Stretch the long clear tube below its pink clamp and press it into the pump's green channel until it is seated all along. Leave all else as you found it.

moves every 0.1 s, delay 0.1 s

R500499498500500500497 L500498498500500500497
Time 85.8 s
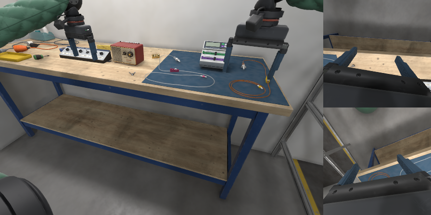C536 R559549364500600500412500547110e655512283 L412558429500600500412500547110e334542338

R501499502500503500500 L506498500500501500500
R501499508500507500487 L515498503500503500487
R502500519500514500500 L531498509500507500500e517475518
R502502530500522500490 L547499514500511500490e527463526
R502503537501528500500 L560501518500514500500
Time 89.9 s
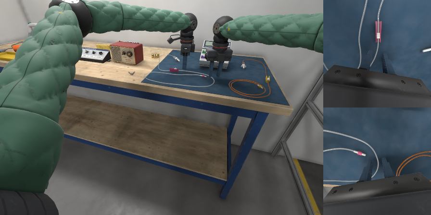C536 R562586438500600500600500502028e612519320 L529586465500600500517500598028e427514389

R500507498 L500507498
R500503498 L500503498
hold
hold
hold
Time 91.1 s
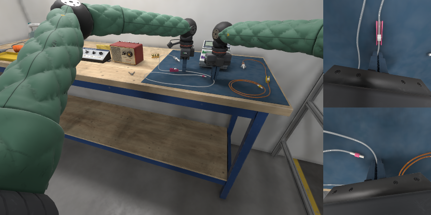C536 R562590437500600500600500501002e613521321 L528590465500600500517500598002e427515390

hold
R501500499 L500498499
R501494500501498499500 L501492499501500500500
R503485501502494498500 L502484500503501499500
R508470505504488495500 L505469502506502498500e508492499
R513459509505482493500 L508458505508503498500e510487497
R518457513507476491500 L513456508510504498500e514488497
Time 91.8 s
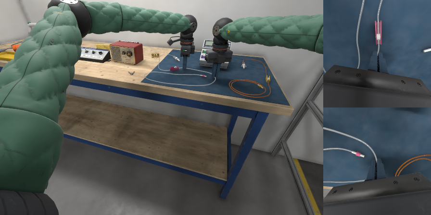C536 R564585438503600503599496510002e612518319 L529584466501600504519496598002e426513388

R523463518508473489500 L515463511512504497500e514493499
R527470522508473489500 L518471513513504497500e515496500
R527476524508473489500 L518474515513504497500e515497501
R528479524508473489500 L519479514512504497500e516500502
R528482524508472489500 L519481514512504496500e516501502
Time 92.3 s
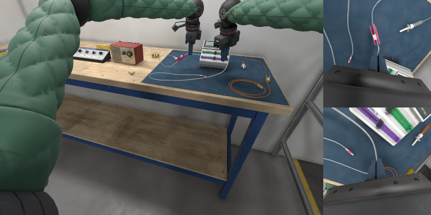C536 R575567449516597520582476551002e610510318 L537567473507597524525475594002e429505386

R528484525508473489500 L519484514512505496500
R528487525508474489500 L519486516512505496500
R528492526508475490500 L518491517512504497500
R526497523507479492500 L514496517510503498500
R519502516505486495500 L509502513507502498500e516510506
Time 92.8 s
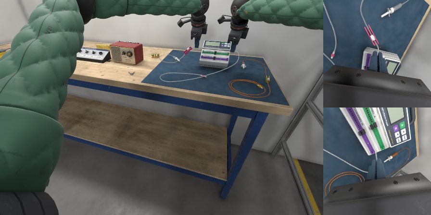C536 R590560463519589541543455578002e613512317 L547560481516589542530455584002e433504386

R511504509502493497500 L504504509
R503503502501498499500 L500502503
R501499499
hold
hold
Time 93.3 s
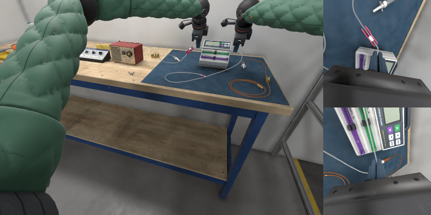C536 R595562468517586548530449581002e615516317 L549562486518586547531449581002e434505386

hold
hold
hold
R501498497
L499498498
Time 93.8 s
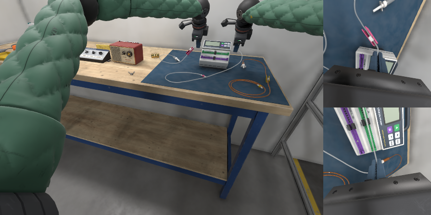C536 R595562469517586548530449581002e614516317 L549561486518586547531449581002e434505386

hold
hold
hold
hold
R502500498500500500500 L496500498500499501500
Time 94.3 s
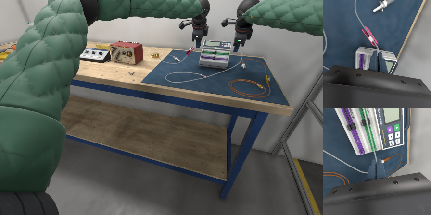C536 R595562468517586548530449581002e615516317 L549561486518586547531449581002e434505386

R503503499500499500500 L493503498500498501500
R505506500500498500500 L492507500500497500500
R506509501 L491509502500497500500
R507510502 L493510504
R506509502 L496509505
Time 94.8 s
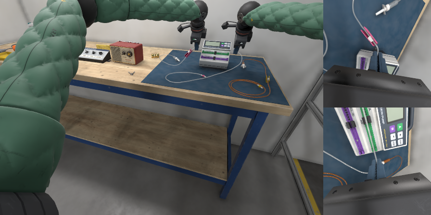C536 R596566470515586548528449582002e615518318 L547565486517586548528449582002e433506387

R506507502 L498508505
R506506501 L498507504
R507506501 L497506504e514510505
R507507501 L497506504e515509505
R507507501 L497506504
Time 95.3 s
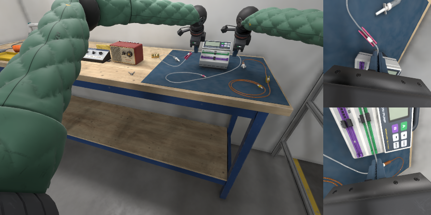C536 R597570472515586549528449582002e614521320 L548569489518586547528449582002e434509388

R506506500 L497505504
R506505500499501499500 L496503503
hold
hold
hold
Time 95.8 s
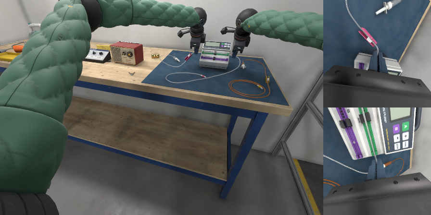C536 R597571473515586549527449582002e613523321 L548571490518586547528449581002e435510389

hold
hold
R504501498 L497499500
R502499498 L499497498
R500497498 L501496497
R498496497500501499515 L501495496500499501515
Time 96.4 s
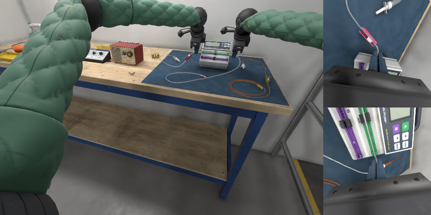C536 R596571473515586548527449582002e613523321 L548570489518586547528449582002e436509389

R498496497
L499497497
hold
hold
hold
